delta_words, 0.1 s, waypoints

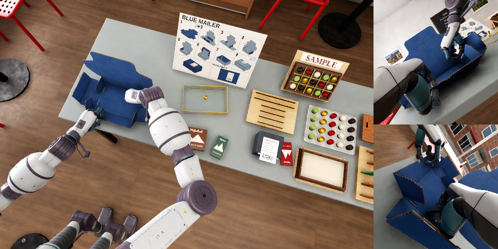R -211 1095 465, 13 94 31, -96 4 29, 0, tips 25 46 133, 29 65 135, 9 56 78. L -408 1108 379, 23 83 51, -33 56 -76, 0, tips 25 -46 132, 28 -68 136, 9 -55 80. Base. Camera 1936, 2 96 29, 100 -2 0

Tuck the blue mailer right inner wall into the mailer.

R down 4 away 2 ccw 2t500511496i503486489m500499501 L right 2 down 3 near 3 ccw 1 tipleft 1t501487493i502515491m500500500 B500500500
